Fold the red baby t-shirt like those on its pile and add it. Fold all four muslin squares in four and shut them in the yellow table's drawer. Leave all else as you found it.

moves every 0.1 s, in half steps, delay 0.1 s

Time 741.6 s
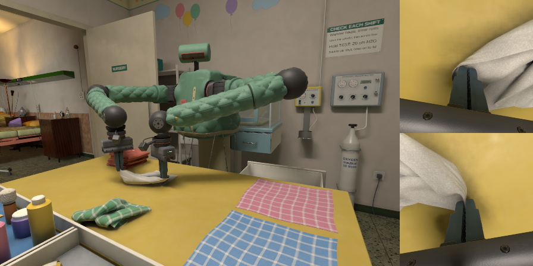C509 R418566448500600500418500443002e354484555 L464571436500600500440500580001e586483444

R516442516502482500500 L516430498500528498500e508480504
R518442518500482500500 L516432504500526498500e514480506
R520444520500484500500 L520436510500526500500
R522442522500484500500 L522434512500526500500
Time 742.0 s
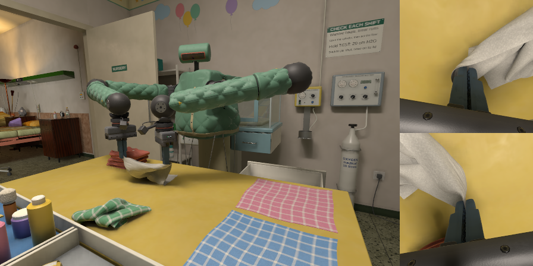C509 R421554451499600500426500433002e353476556 L467557435500600500458500591001e591478446

R526440524500484500500 L524432514500526500500
R528446528500484500500e506476496 L526436518500524500500
R528444530500484500500 L528436518500524500500
R530444530502486500500 L526438520500522498500
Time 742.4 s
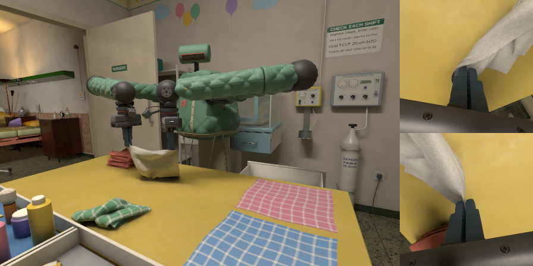C509 R426543456499600500434499425002e353470558 L473544437500600500475500597001e598475450

R528448532502488498500 L528444522500520498500
R530446534500490498500 L528444522500520500500
R530448538500492500500 L528446524500520500500
R532452540500492500500e506474500 L528446526500518500500
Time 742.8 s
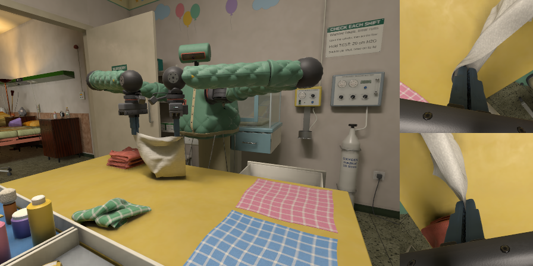C509 R432531462500600500441500419002e352465559 L479532441500600500490500600001e604473453

R532452542500492500500e506476500 L530452530500516498500
R533454544500492500500e504482500 L532454530500516500500
R535458546500492500500e506486498 L532456532500514500500
R533458546500494500500e506486498 L532460532502512500500
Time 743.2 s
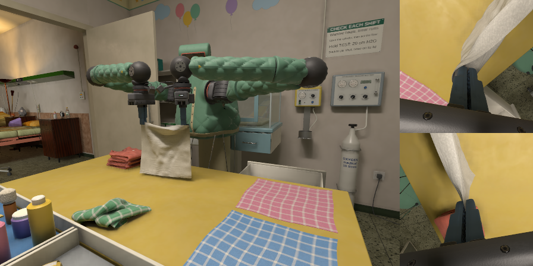C509 R439522470500600500446500416002e352458561 L485522446500600500503500600001e611473456

R530464542502496500500e506488498 L528468530502510498500
R526470536e506490496 L522472528500508498500
R520480526500498498500 L516480522500506500500
R512484520 L510484514500504500500
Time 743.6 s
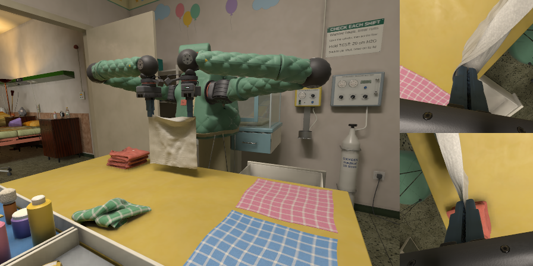C509 R446515478499600500449500414002e352454562 L491516452501600500511500599001e616473460

R506492512500498500500 L506490508
hold
hold
hold
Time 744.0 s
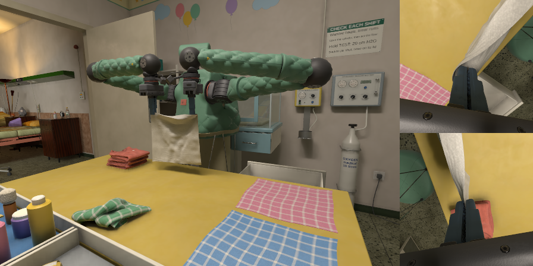C509 R448513480500600500450500413002e352453562 L493514454501600500512500599001e617473461

hold
hold
R498496506 L500496506
hold
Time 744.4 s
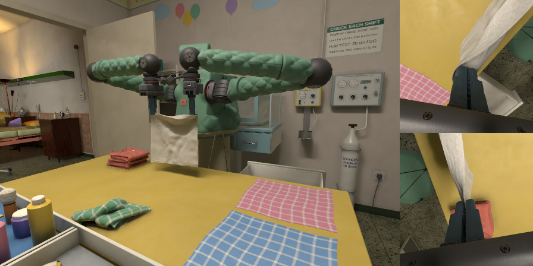C509 R448513480500600500450500413002e352453562 L493514454501600500512500599001e617473461

hold
hold
hold
hold
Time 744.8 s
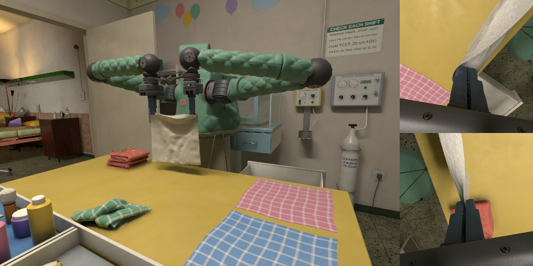C509 R447513480500600500450500413002e352453563 L493514454501600500512500599001e617473461

hold
hold
hold
R494498492 L494496494
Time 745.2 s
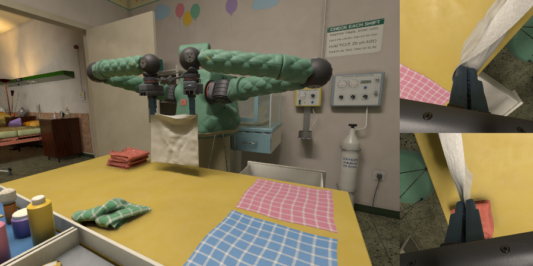C509 R447513480500600500450500413002e352453563 L493514454501600500512500599001e617473461

R488498482 L488496482
R480498468 L480496466
R474496458 L476496458498502502500
R469496454e512512484 L471496452
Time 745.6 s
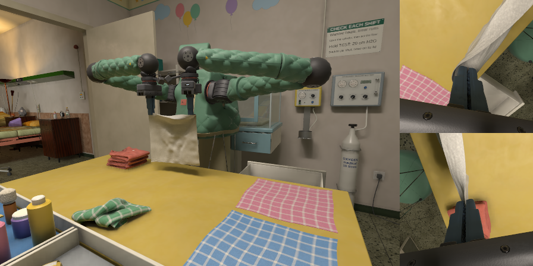C509 R445513476500600501450500413002e352454562 L491514450501600500512499599001e615472459

R471498456498502500500e514508484 L473496454e466488480
R471496456e514512482 L471494454
R471496456e516514480 L473494454
R471498454e518516478 L471496454
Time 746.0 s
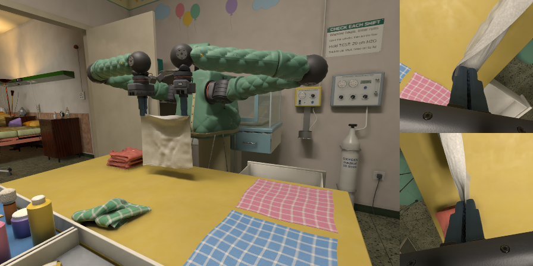C509 R439513466500600500449500414002e354455560 L485514439500600500513500599001e609470456

R471498454e520514476 L471496454
R471498454e520516476 L471496454
R471500454e520518476 L471498454
R471504456e522520474 L471502456
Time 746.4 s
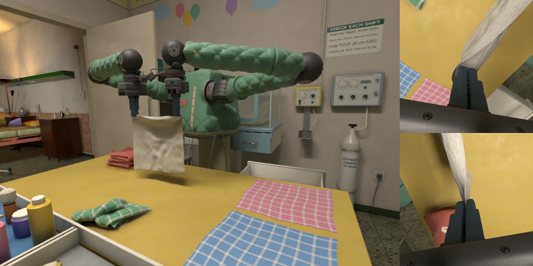C509 R433513456500600500449500414002e356456557 L479514429500600500513500599001e603468453

R471506456e524520472 L471506456
R474512458e524524472 L474514458
R476518462e524526472 L476518462
R488530480e516528480 L488528480
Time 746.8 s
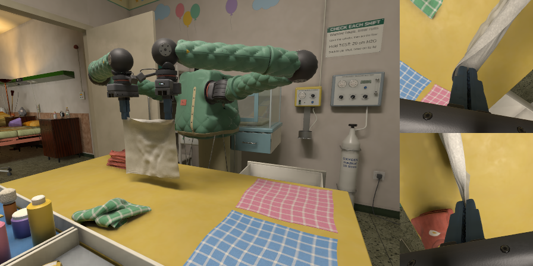C509 R427516446500600500449500414002e359459553 L473516419500600500513500599001e596467449

R500538502 L500536502
R512538524 L510538522
R518534536 L518534536
R520534540 L522534542
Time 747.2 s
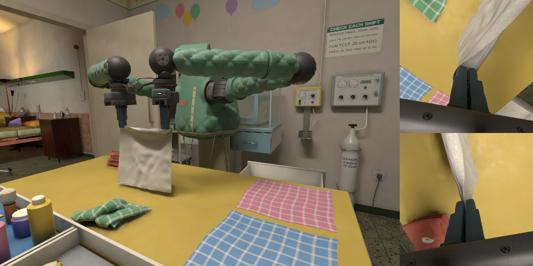C509 R426524444500600500449500414002e359463553 L472524417500600500513500599001e595470449

R522534540 L522534540
R522534542e496520500 L520534540
R520532540 L520530540e514510506
R522532542 L522530542e518508508
